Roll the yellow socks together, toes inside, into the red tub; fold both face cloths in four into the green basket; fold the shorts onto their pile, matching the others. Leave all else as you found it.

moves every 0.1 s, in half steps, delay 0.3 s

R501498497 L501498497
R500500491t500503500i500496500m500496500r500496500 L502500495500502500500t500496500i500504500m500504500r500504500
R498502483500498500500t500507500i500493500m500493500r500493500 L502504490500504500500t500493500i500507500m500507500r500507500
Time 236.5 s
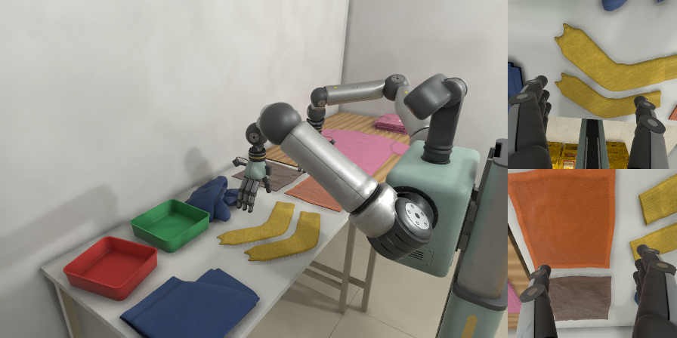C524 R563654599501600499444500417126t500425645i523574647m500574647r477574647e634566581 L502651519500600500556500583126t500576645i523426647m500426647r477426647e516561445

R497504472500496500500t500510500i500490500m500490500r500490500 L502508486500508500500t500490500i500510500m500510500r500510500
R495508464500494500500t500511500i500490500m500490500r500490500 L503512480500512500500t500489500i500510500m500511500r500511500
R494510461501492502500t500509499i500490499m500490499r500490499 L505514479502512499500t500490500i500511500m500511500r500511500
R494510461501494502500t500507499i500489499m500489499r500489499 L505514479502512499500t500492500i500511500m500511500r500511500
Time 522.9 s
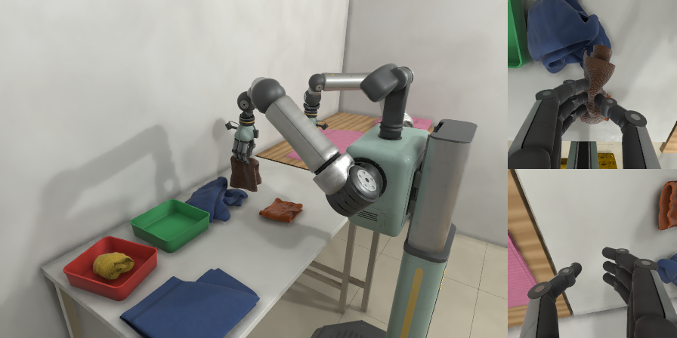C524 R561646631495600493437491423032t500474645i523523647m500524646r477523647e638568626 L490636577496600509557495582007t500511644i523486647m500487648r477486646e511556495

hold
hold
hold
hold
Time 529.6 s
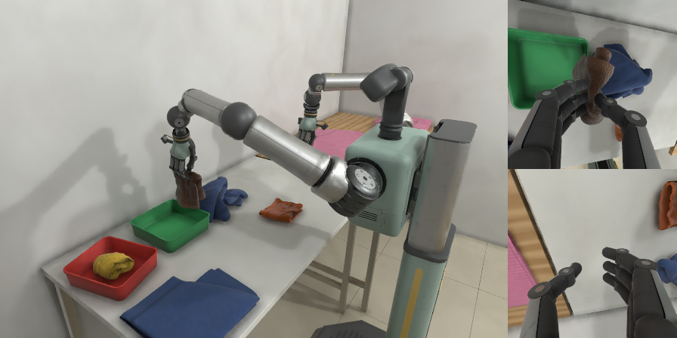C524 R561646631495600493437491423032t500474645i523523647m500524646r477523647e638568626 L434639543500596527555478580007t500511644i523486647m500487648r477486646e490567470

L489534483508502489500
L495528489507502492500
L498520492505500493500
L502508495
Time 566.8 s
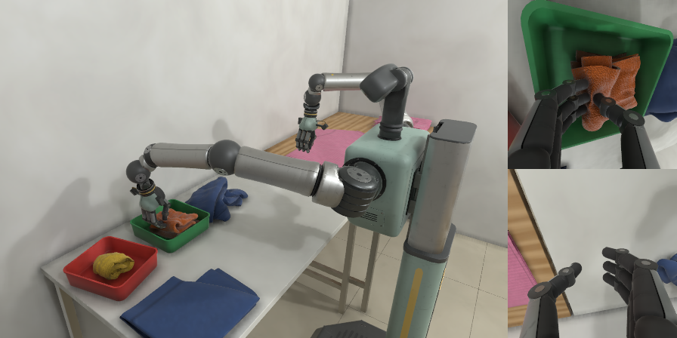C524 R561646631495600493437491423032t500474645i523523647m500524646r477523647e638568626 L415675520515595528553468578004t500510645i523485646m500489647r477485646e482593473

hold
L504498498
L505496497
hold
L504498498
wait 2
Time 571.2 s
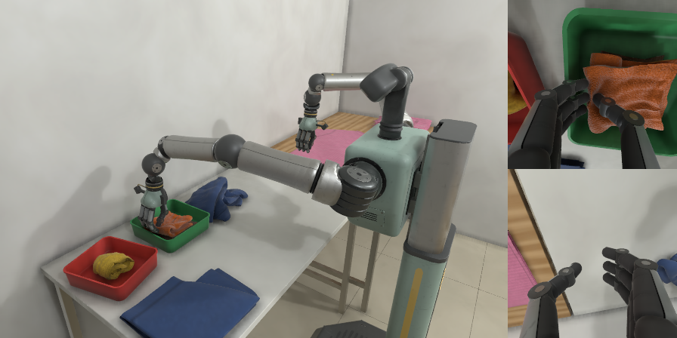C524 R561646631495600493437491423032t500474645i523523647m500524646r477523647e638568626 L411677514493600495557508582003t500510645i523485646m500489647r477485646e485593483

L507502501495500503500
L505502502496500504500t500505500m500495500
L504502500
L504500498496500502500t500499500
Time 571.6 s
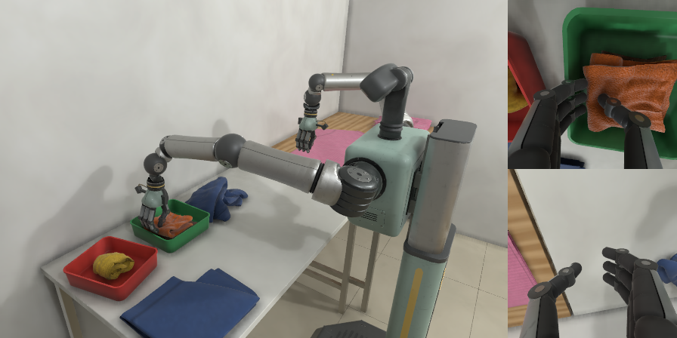C524 R561646631495600493437491423032t500474645i523523647m500524646r477523647e638568626 L411677514491599492556512582020t500520645i523483646m500482646r477483646e485592483

Lm500501500
hold
L504498498
hold
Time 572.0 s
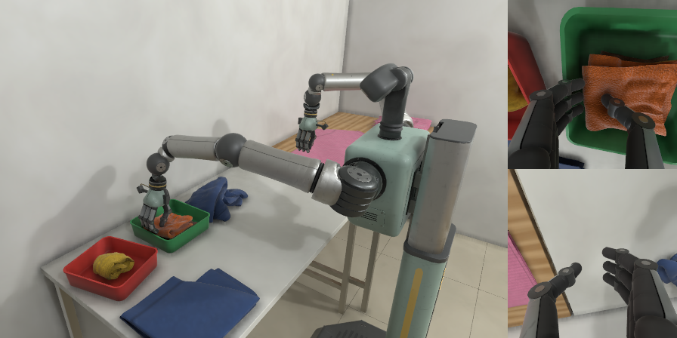C524 R561646631495600493437491423032t500474645i523523647m500524646r477523647e638568626 L412677515489599489556515581026t500522645i523480646m500479646r477480646e486592485

hold
L504484496497500504500
L505466497496500504500
L511450504497500504500
L517442512501500502500
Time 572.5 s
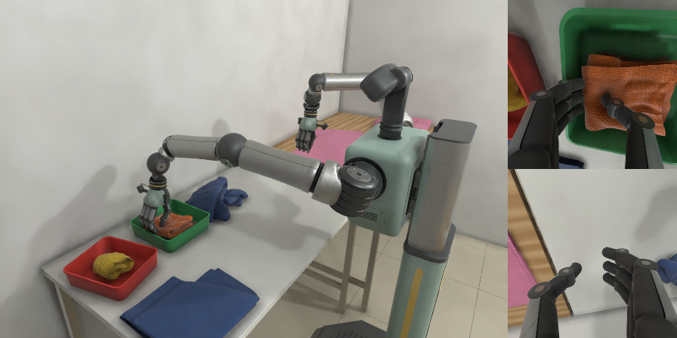C524 R561646631495600493437491423032t500474645i523523647m500524646r477523647e638568626 L412677515489599489556515581025t500522645i523480646m500479646r477480646e486592485

L523440515505500502500
L528440520511500499500
L530444523513502498500
L531450527512502496500
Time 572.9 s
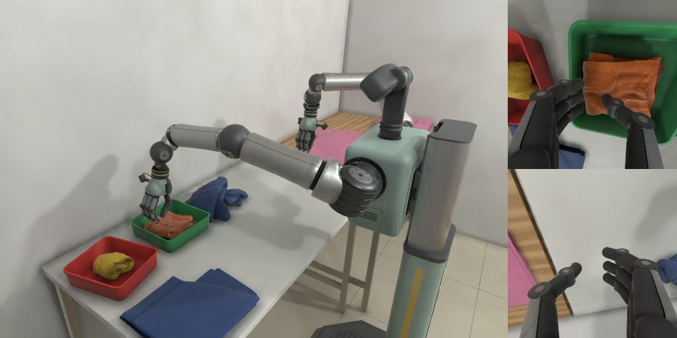C524 R561646631495600493437491423032t500474645i523523647m500524646r477523647e638568626 L414666517486598488556518581025t500522645i523480646m500479646r477480646e487586485

L534456532512500496500
L535464538512500496500
L537470542513500495500
L538472544512500494500
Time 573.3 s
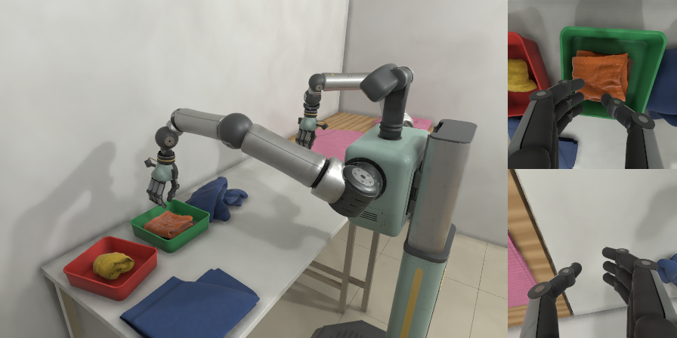C524 R561646631495600493437491423032t500474645i523523647m500524646r477523647e638568626 L421653525487599498557509582025t500522645i523480646m500479646r477480646e489575478

L538472544512500494500
L539472545513500495500
L536474540512500496500
L531478534510500497500
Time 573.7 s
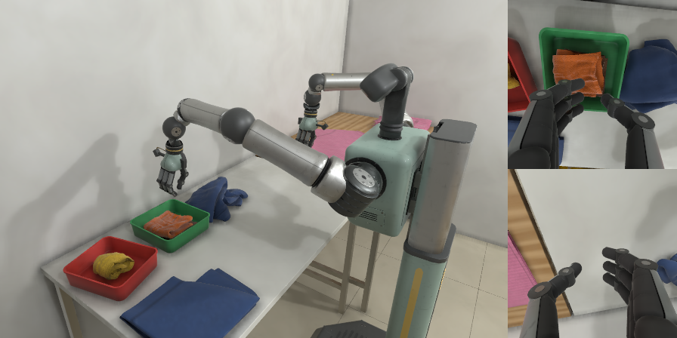C524 R561646631495600493437491423032t500474645i523523647m500524646r477523647e638568626 L429647535491599508557499582025t500522645i523480646m500479646r477480646e490571477

L525484528509500495500
L518488518507500496500
L508494507
hold
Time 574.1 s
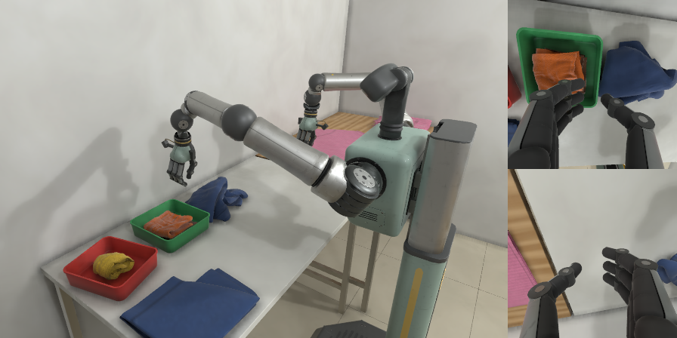C524 R561646631495600493437491423032t500474645i523523647m500524646r477523647e638568626 L435642544494599515556491582025t500522645i523480646m500479646r477480646e491569476

L503498496
hold
R498498496t500499500i500502500m500501500r500502500
R487496491t500495500i500505500m500505500r500506500 L505498493499494498500
R472494485503500501500t500492500i500509500m500508500r500509500 L512496487498488496500
R456494480504500503500t500489500i500511500m500511500r500511500 L515496481496482496500
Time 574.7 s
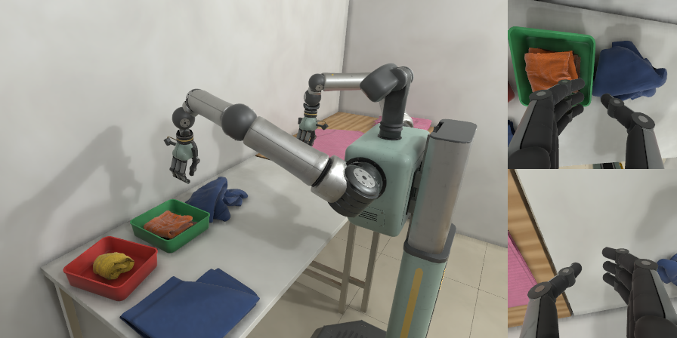C524 R561646631495600493437491423032t500474645i523524647m500524646r477524647e638568626 L436642545495598517556489582025t500522645i523480646m500479646r477480646e491569476

R444492474504498504500t500488500i500512500m500512500r500512500 L520494477495478494500e508486503
R440492474504498504500t500490500i500509500m500510500 L520492477494476492500e513482503
R440492474505500502500i500506500m500506500 L521492476494474492500e508488503
R440492474505500502500 L522492478495474494500e505490502
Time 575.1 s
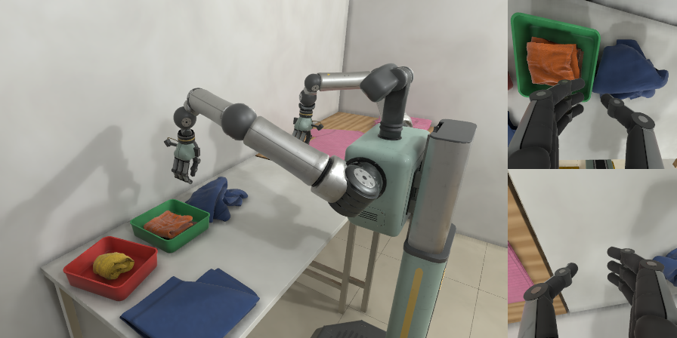C524 R552646627493600495437492423052t500465645i523534647m500534646r477534647e630566625 L439641542496599513545490589025t500522645i523480646m500479646r477480646e492567475

R441492472504498504500 L520492477495476494500e508488503
R441492472504498504500r500501500 L521492476494476492500e511484504
R443492475504500504500 L522492478494476492500e511486504
R441492476504500504500 L522494478494476492500e508492503
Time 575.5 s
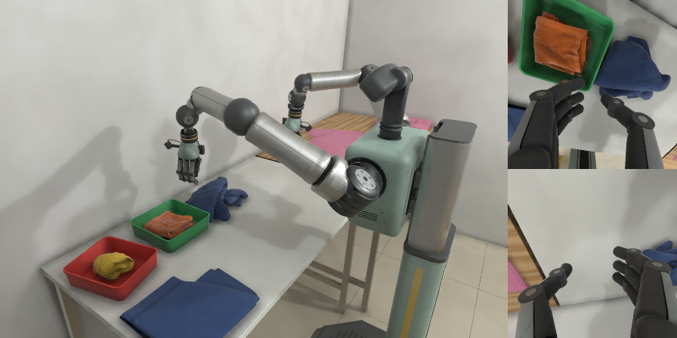C524 R540644623492600498438494422063t500459645i523540647m500540646r477539647e621563623 L443640538499600509529492595025t500522645i523480646m500479646r477480646e493565473

R440494474504498503500 L520494477494476492500e508492503
R439494473504498503500 L520494477495476494500e507490501
R442492473504500504500 L520492478495476494500e506492499
R444494473506500504500 L522494478495476491500e504494498
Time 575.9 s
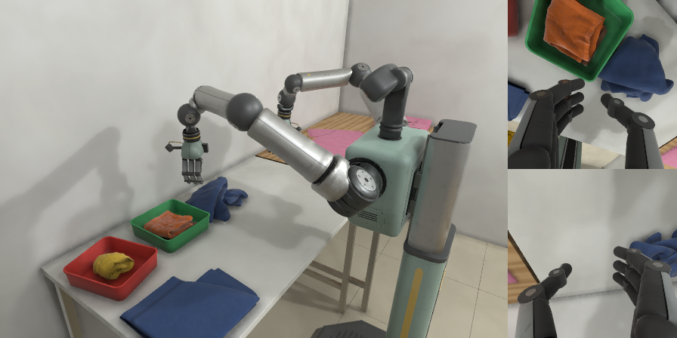C524 R525643617490599502439495421064t500459645i523540647m500540646r477540647e606561617 L448638533504600504508496600025t500522645i523480646m500479646r477480646e495560472

R442496473506498504500 L523494479497476490500e504492494
R442500473504500504500 L521496480500476491500
R443504471504502504500 L520498483503476492500
R444508470504502504500 L520498483504476491500e492504471
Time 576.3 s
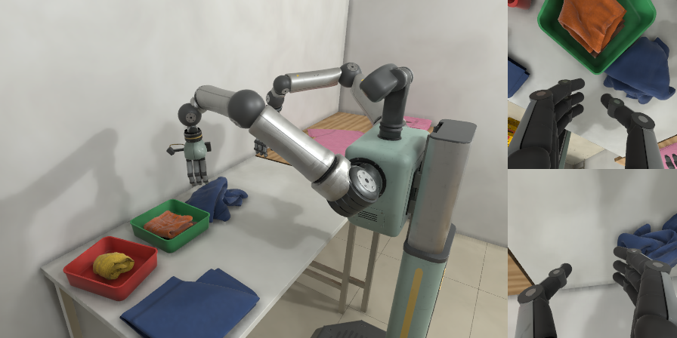C524 R513642612488599505439497421064t500459645i523540647m500540646r477540647e598560613 L452637529509600502492498600025t500522645i523480646m500479646r477480646e496558470

R444510470504500504500 L520498483504476491500e495500469
R446510469504500504500 L521498485504476491500e493504468
R446510469504502504500 L522498486504476491500
R447512471504502504500 L521498485504476491500
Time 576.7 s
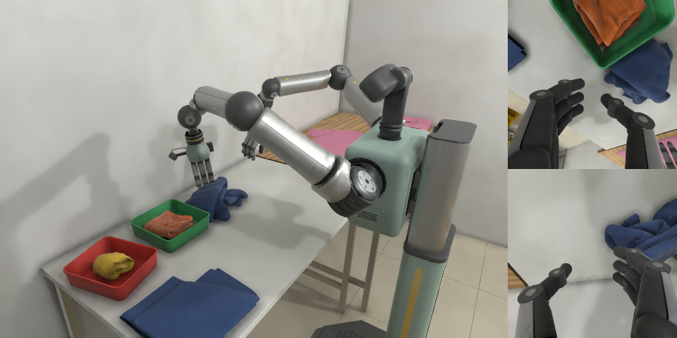C524 R498644605485599509438498421064t500459645i523540647m500540646r477540647e583562604 L456637525515599507471498596025t500522645i523480646m500479646r477480646e495558460

R445512472504502504500 L521498485504478489500
R444514470506502504500 L523498484505478488500
R447514471506502504500 L521500485506476490500
R450520472504502504500 L521500485504476491500
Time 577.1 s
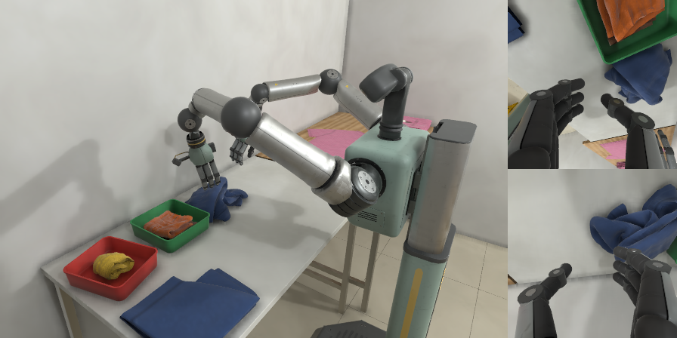C524 R487647600483598512438498422064t500459645i523540647m500540646r477540647e575564598 L460637522520597513456497590025t500522645i523480646m500479646r477480646e493559453

R454524476504500504500 L522498486504478491500
R461532481e463530458 L523498488504478491500
R469534487 L519498488503480492500
R480528492 L515498490502486495500
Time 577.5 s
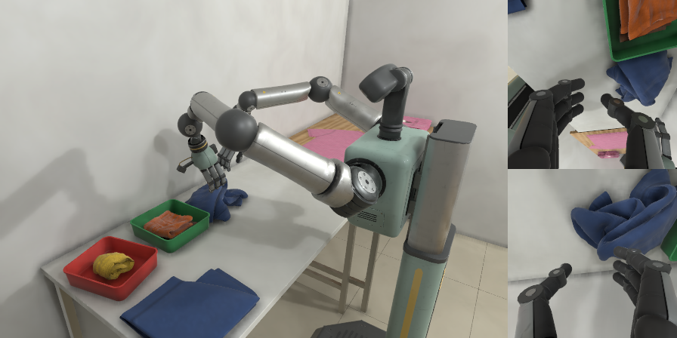C524 R473652593481597516437500423064t500459645i523540647m500540646r477540647e562571585 L465637519524595521438498579025t500522645i523480646m500479646r477480646e491564440

R491524496 L513498495503490496500
R498512501 L508498498501494497500
hold
hold
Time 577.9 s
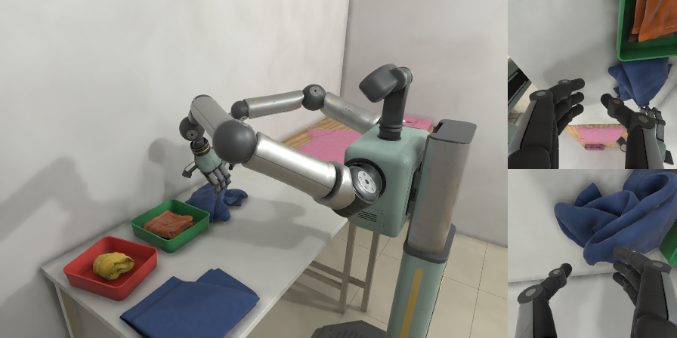C524 R468658591481597516437501423064t500459645i523540647m500540646r477540647e557575580 L468637517526593526430499571025t500522645i523480646m500479646r477480646e491567434

hold
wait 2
R505498502 L504498503
hold
hold
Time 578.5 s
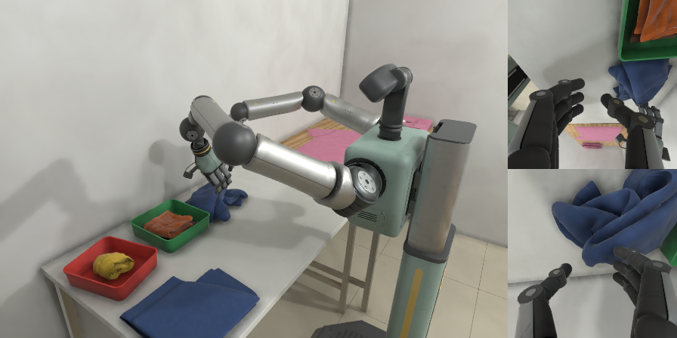C524 R467659591480597516437500423064t500459645i523540647m500540646r477540647e557577580 L468637516526593527429500570025t500522645i523480646m500479646r477480646e490568432

R504498500
hold
R504500500
R502508504
R500518504
R496530504
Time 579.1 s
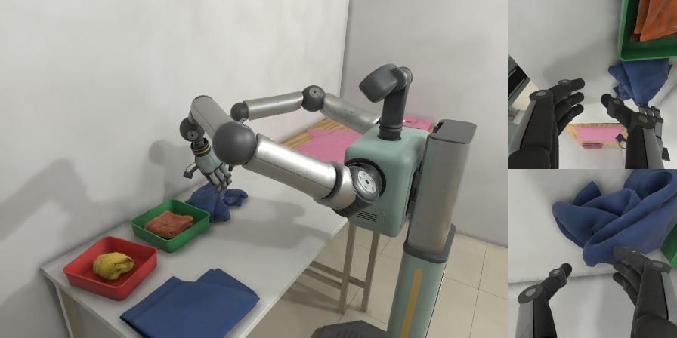C524 R468659591480597516437500423064t500459645i523540647m500540646r477540647e557577580 L468637517526593527429500570025t500522645i523480646m500479646r477480646e490568433

R494536505
R495536507
R496530506e489536501
R500524504e491530500
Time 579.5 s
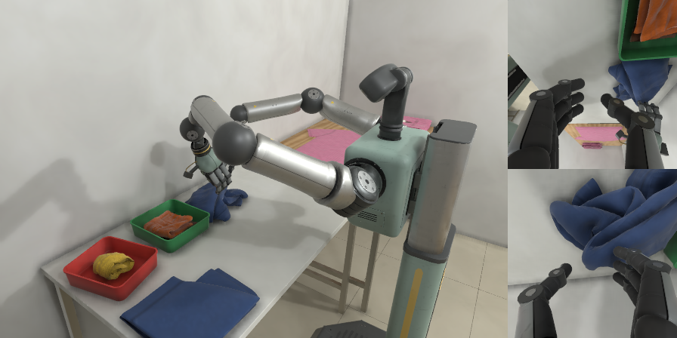C524 R466664592481597516437500423064t500459645i523540647m500540646r477540647e555581580 L468637517526593527429500570025t500522645i523480646m500479646r477480646e490568433

R502516504e491524496
R501508502
hold
hold
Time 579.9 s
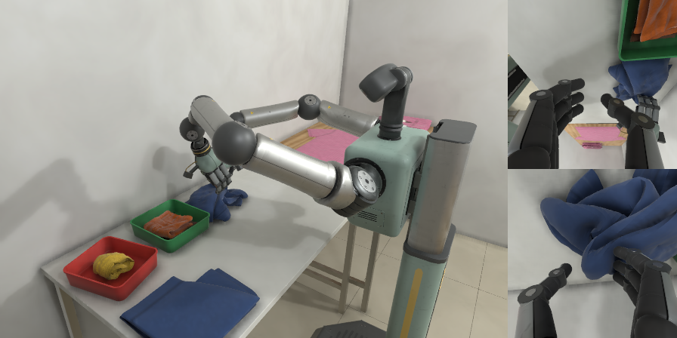C524 R465671593480597516437500422064t500459645i523540647m500540646r477540647e554586581 L468637517526593527429500570025t500522645i523480646m500479646r477480646e490568433

hold
hold
Ri500501500
hold
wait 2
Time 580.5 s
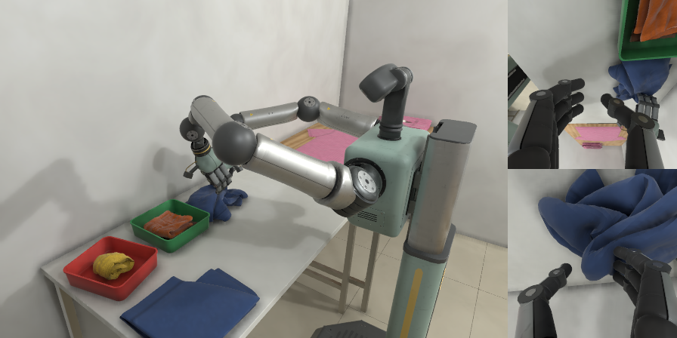C524 R465672593480597516437500422064t500459645i523540647m500540646r477540647e553587580 L468637517526593527429500570025t500522645i523480646m500479646r477480646e490568433

R504498500t500504500i500497500m500497500r500496500
Rt500505500i500495500m500495500r500495500
hold
Rt500505500i500495500m500495500r500495500
Rt500505500i500495500m500495500r500495500
Rt500505500i500495500m500495500r500495500
Rt500505500i500495500m500495500r500494500
Rt500505500i500495500m500495500r500494500
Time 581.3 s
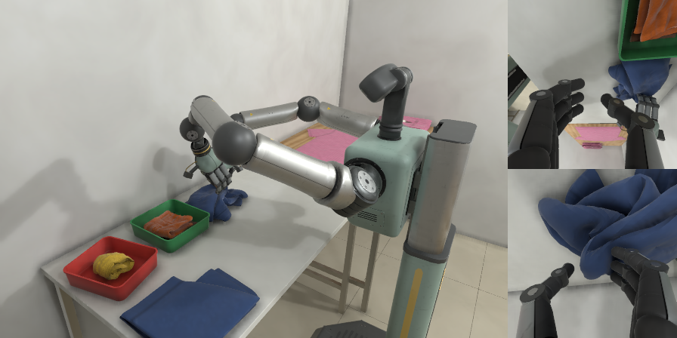C524 R465672593480597516437500423054t500464645i523536647m500535647r477534647e553587581 L468637517526593527429500570025t500522645i523480646m500479646r477480646e490568433

Rt500505500i500495500m500495500r500494500
Rt500506500i500495500m500495500r500494500
Rt500506500i500495500m500495500r500494500
Rt500506500i500495500m500495500r500494500
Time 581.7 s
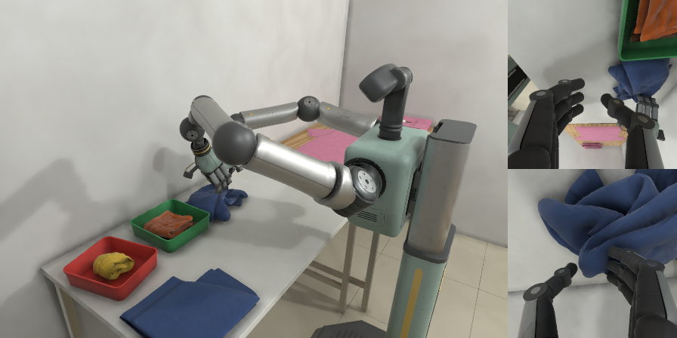C524 R465672593480597516437500423043t500469645i523530647m500529647r477528647e553587581 L468637517526593527429500570025t500522645i523480646m500479646r477480646e490568433

Rt500506500i500495500m500495500r500494500
Rt500506500i500495500m500495500r500494500
Rt500506500i500495500m500495500r500494500
Rt500506500i500495500m500495500r500494500
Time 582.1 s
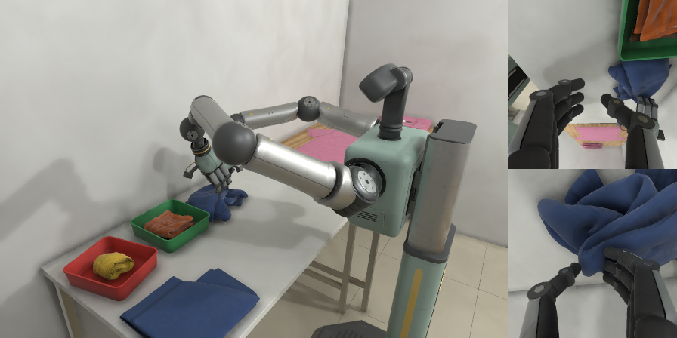C524 R465672593480597516437500423033t500474645i523526647m500524647r477522647e553587581 L468637517526593527429500570025t500522645i523480646m500479646r477480646e490568433

Rt500506500i500494500m500495500r500494500
Rt500506500i500494500m500495500r500494500
Rt500506500i500494500m500495500r500494500
Rt500506500i500494500m500495500r500493500
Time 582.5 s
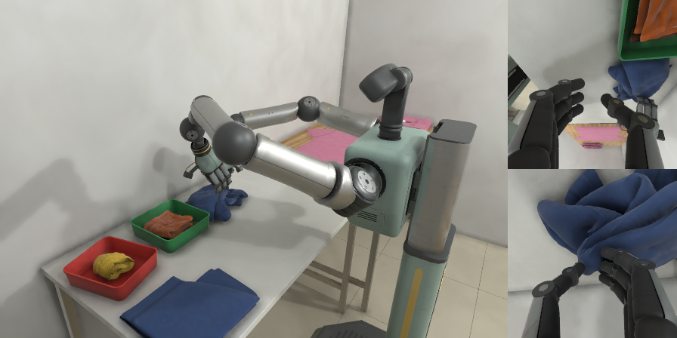C524 R465672593480597516437500423019t500481645i523520647m500518647r477515647e553587581 L468637517526593527429500570025t500522645i523480646m500479646r477480646e490568433

Rt500506500i500494500m500495500r500493500
Rt500506500i500494500m500495500r500493500
Rt500506500i500494500m500494500r500493499
Rt500506499i500494499m500494499
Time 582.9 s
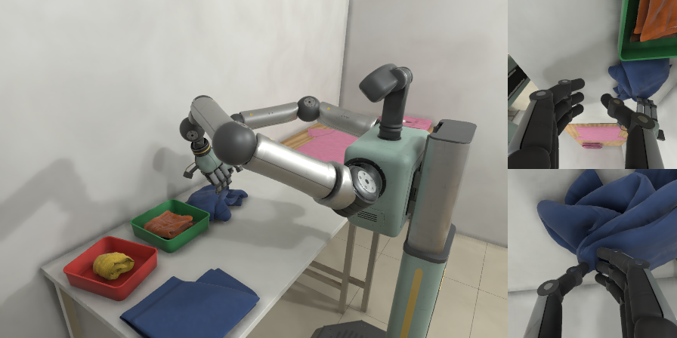C524 R465672593480597516437500423008t500487645i523514647m500513647r477508647e553587580 L468637517526593527429500570025t500522645i523480646m500479646r477480646e490568433

Rt500507499i500493499m500493499
Rt500507499i500494499m500492499
Rt500502499i500494500m500497499
Ri500494500
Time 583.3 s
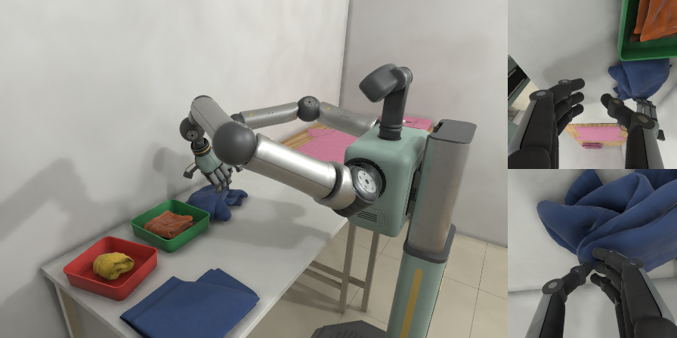C524 R465672593480597516437500423002t500491646i523509647m500510648r477501647e553587580 L468637517526593527429500570025t500522645i523480646m500479646r477480646e490568433

Rt500513494i500495498m500490496r500495498
Rt500522489i500492495m500485494r500491496
Rt500529483i500489493m500481492r500487493
hold
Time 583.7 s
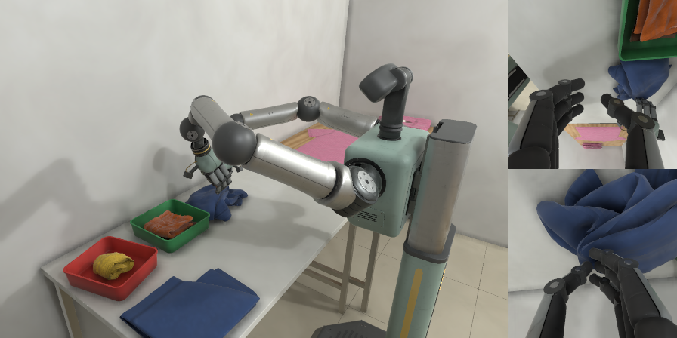C524 R465672593480597516437500423002t500491646i523503648m500510648r477500647e553587581 L468637517526593527429500570025t500522645i523480646m500479646r477480646e490568433

Rt500525484m500479491r500494497
Ri500497498r500499499
Rt500521486
hold
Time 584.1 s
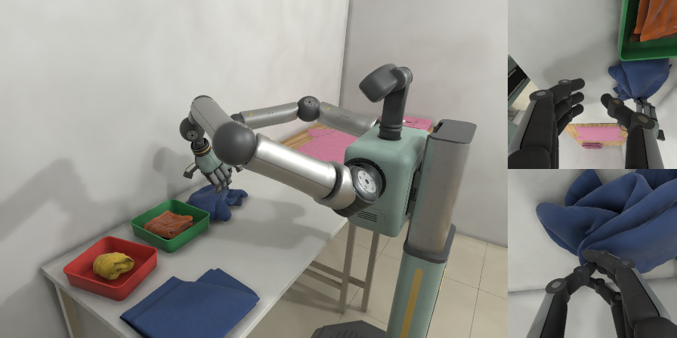C524 R465672593480597516437500423000t500498644i523495642m500515650r477488640e553587581 L468637517526593527429500570025t500522645i523480646m500479646r477480646e490568433

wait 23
R507484501502500504500
R511466499
R515448499503500505500
R517438498505500506500
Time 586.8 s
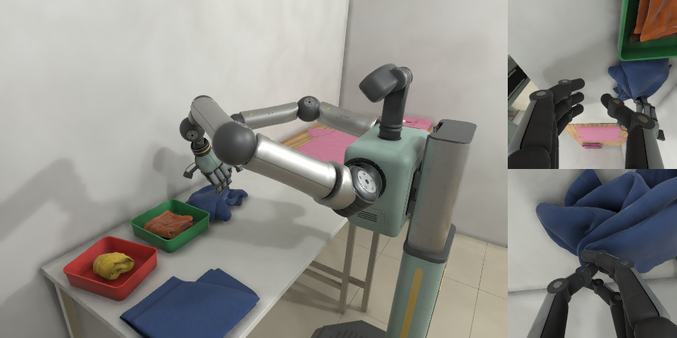C524 R465671593480597517437500423000t500500643i523494642m500516650r477488640e553587581 L468637517526593527429500570025t500522645i523480646m500479646r477480646e490568433

R520432499505500506500
R521434498505500506500
R526436498505500506500
R529438499505500506500e530456511
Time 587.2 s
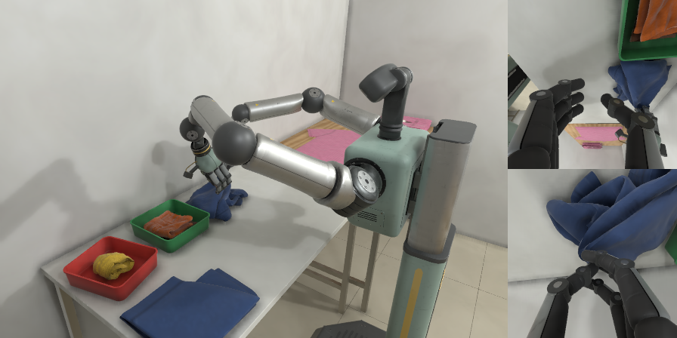C524 R467660593476595520437500423000t500500643i523494641m500516650r477488640e558579584 L468637517526593527429500570025t500522645i523480646m500479646r477480646e490568433

R533438499505498506500e536454513
R537440497505498506500
R537442497505498506500i500499500
R538444499505498506500t500518488
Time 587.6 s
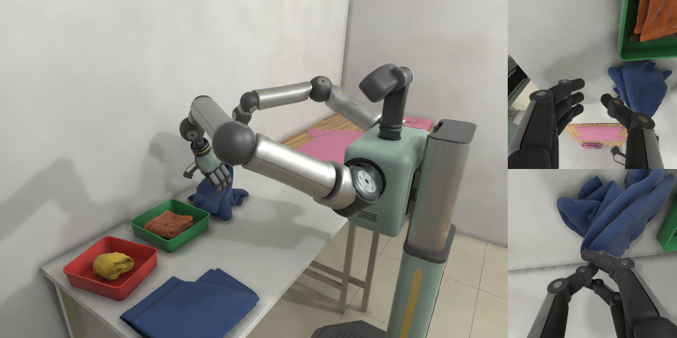C524 R472646592471593524437500422000t500501643i523494641m500516650r477488640e565569588 L468637517526593527429500570025t500522645i523480646m500479646r477480646e490568433

R535448498505498506500
R530452498504498507500
R524460499503498505500
R518474500
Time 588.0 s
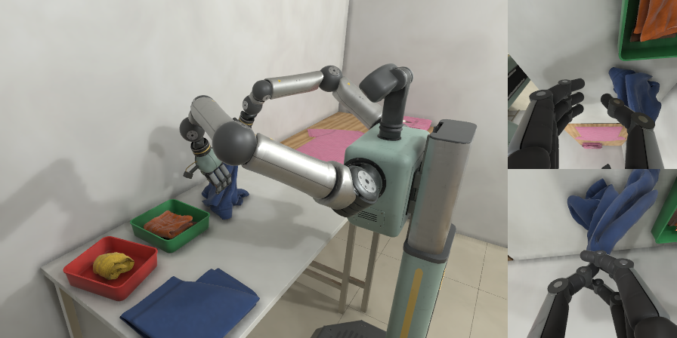C524 R479634592466590527438500421000t500501642i523492641m500517650r477488640e574560592 L468637517526593527429500570025t500522645i523480646m500479646r477480646e490568433

R511486499
hold
R503498501501500502500
hold
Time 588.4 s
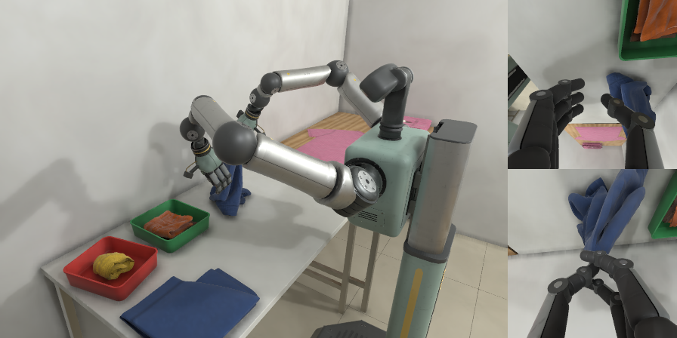C524 R484627591463589528439500421000t500502642i523492641m500517650r477488640e580556595 L468637517526593527429500570025t500522645i523480646m500479646r477480646e490568433

hold
hold
hold
hold
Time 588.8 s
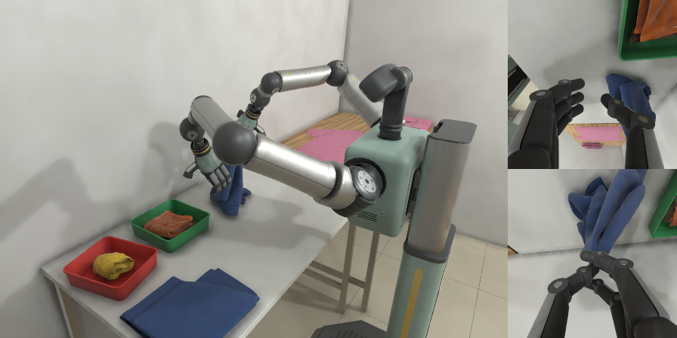C524 R483627592463588529439500421000t500502642i523492641m500517650r477488640e580555595 L468637517526593527429500570025t500522645i523480646m500479646r477480646e490568433

hold
hold
hold
hold
